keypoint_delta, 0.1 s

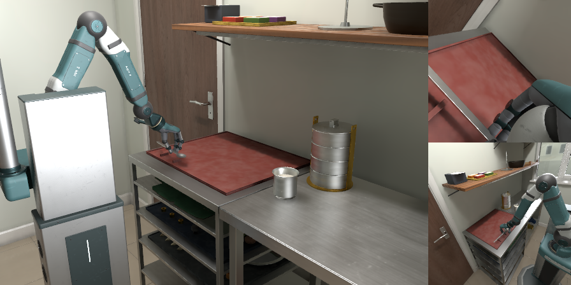R -180 580 1641, 9 100 3, 78 -9 61, 6, tips 16 36 124, 20 57 125, 4 56 125. Base. Camera 636, -1 32 95, 100 2 0

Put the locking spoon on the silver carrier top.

R500496500504500503495501496t502517494i500490496m500494498 B500500500
